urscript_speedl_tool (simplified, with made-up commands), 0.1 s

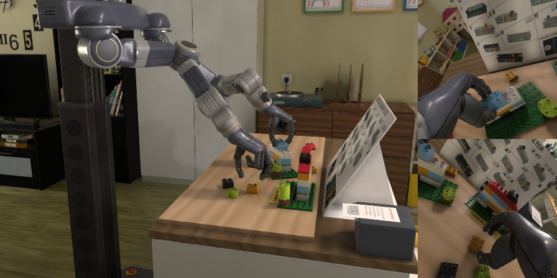R 119 386 1132, 0 100 0, 99 0 -17, 43, tips 15 17 124, 24 76 125, 6 76 125, -10 40 66, -21 39 59. L 239 353 1360, 1 100 -1, -98 1 -20, 25, tips 15 -25 124, 23 -65 126, 6 -65 125, -10 -43 57, -21 -42 52. Base. Camera 456, 0 24 97, 100 1 0

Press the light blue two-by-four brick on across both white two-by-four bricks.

right: speedl(in_tool([0.000, 0.000, 0.000, 0.00, 0.00, 0.00]), a=5)
right: rq_move(141)
right: set_thumb([0.000, 0.000, 0.000])
right: set_index([0.000, 0.000, 0.000])
right: set_middle([0.000, 0.000, 0.000])
right: set_ring([0.000, 0.000, 0.000])
right: set_little([0.000, 0.000, 0.000])
left: speedl(in_tool([0.002, -0.003, 0.029, 0.00, 0.00, 0.00]), a=5)
left: rq_move(228)
left: set_thumb([-0.011, -0.004, -0.001])
left: set_index([0.000, 0.000, 0.000])
left: set_middle([0.000, 0.000, 0.000])
left: set_ring([0.000, 0.000, 0.000])
left: set_little([-0.004, 0.000, -0.011])
set_base([0.000, 0.000, 0.00])
